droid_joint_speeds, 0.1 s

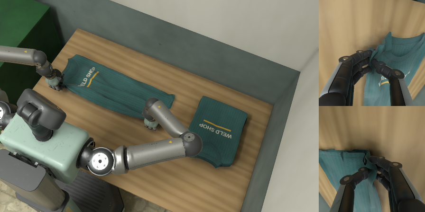R joints 109 59 -124 126 -64 -15 -28, 470 -292 42, 25 -1 -97, -97 0 -25, 1, tips 0 -7 143, 23 3 144, 0 12 147, -23 5 145. L joints 110 60 -124 128 -64 -15 -26, 460 283 48, 25 -1 -97, 97 0 25, 1, tips 0 6 142, 23 -8 145, 0 -13 146, -23 -8 144. Torso joints 679. Base. Camera -246 -539 1671, 45 14 -88, 41 -91 6

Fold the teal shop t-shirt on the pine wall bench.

[-0.03, 0.06, -0.02, 0.10, 0.00, -0.09, 0.03, 1.00, 0.000, 0.000, 0.000, 0.000, 0.000, 0.000, 0.000, 0.000, 0.000, 0.000, 0.000, 0.000, -0.07, 0.01, -0.04, 0.10, 0.02, -0.17, 0.06, 1.00, 0.000, 0.000, 0.000, 0.000, 0.000, 0.000, 0.000, 0.000, 0.000, 0.000, 0.000, 0.000, 0.000, 0.000, 0.000, 0.00]
